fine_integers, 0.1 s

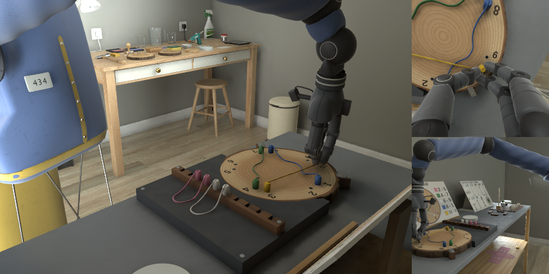R 837 146 31, -5 15 -99, 15 98 14, 0, tips 0 -9 175, 15 17 178, -15 -1 175. Camera 958 -666 397, -43 82 -38, 89 46 -1
83748,14634,3072,-2199,-30604,-2277,0,0,-945,17468,1517,1664,17808,-1517,-102,17505

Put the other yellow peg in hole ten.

83737,14663,2661,-2247,-30566,-2270,0,0,1098,16354,1517,-348,16969,-1517,-1335,16855
